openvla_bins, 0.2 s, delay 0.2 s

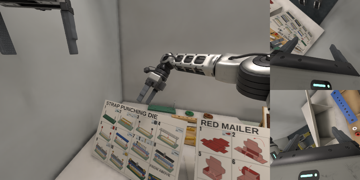R 44 47 466, -52 85 5, 40 19 90, 110. L -190 -84 204, 0 93 35, -99 5 -12, 110. Base. Head -7 21. Camera 501, 0 -94 -35

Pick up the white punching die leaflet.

125 132 128 128 128 128 255 128 128 128 128 128 128 255 128 128 128 128 128
